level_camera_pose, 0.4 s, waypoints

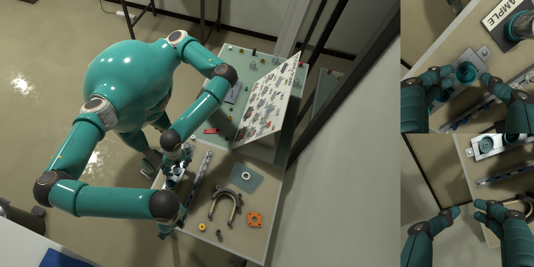R -85 802 141, 0 100 0, 59 0 81, 21, tips 0 -20 145, 12 18 146, -12 18 146. L -97 926 379, 1 100 0, 92 -1 39, 44, tips 0 31 146, 12 -30 146, -12 -30 146. Base. Camera 965, 0 86 51, 100 0 0
R479700285500600500559500581021t500500500i500500500m500500500 L476731345501600500592499539044t500500500i500500500m500500500 B500500500

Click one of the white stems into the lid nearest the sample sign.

R483703295500600500553500585022 L481715352501600500592499538044t500501500m500499500
